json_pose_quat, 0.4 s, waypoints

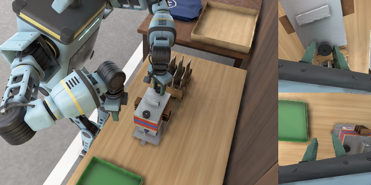R 421 -285 271, -1 0 -100, -27 96 0, 36. L 506 -46 188, 0 -1 -100, -86 52 -1, 41. Base. Camera 714 -720 1005, -27 59 -77, 92 39 -2
{"right": {"position": [0.421, -0.285, 0.271], "rotation": [0.005, 0.138, -0.990, 0.001], "gripper": 0.036}, "left": {"position": [0.506, -0.046, 0.188], "rotation": [0.001, -0.492, 0.870, -0.004], "gripper": 0.041}, "base": [0.000, 0.000, 0.000]}

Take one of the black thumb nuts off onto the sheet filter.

{"right": {"position": [0.421, -0.286, 0.272], "rotation": [0.004, 0.138, -0.990, 0.001]}, "left": {"position": [0.506, -0.046, 0.189], "rotation": [0.003, -0.166, 0.986, -0.004], "gripper": 0.024}}
